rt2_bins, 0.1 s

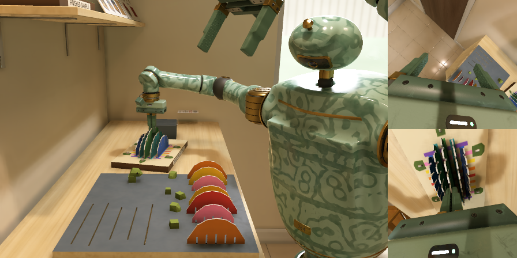R 289 -684 115, -3 -3 -100, 74 -67 0, 2. L 522 107 473, 53 0 -85, 0 -100 0, 110. Base. Camera 876 589 490, -51 -82 -26, -85 52 2

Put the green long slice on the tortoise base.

0 128 127 126 129 126 128 255 128 128 128 128 128 128 0 128 128 128
